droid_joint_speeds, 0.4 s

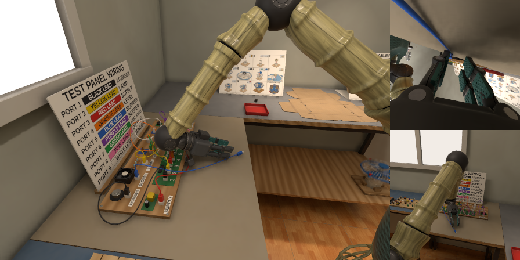R joints 128 13 14 98 -34 -103 0, 592 -304 21, -81 -43 -40, 46 -89 0, 31. Torso joints 458. Camera 600 305 462, 15 -85 -51, -98 -17 0

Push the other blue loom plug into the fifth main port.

[0.00, 0.01, -0.01, -0.02, -0.02, -0.01, -0.02, 0.73, 0.000]
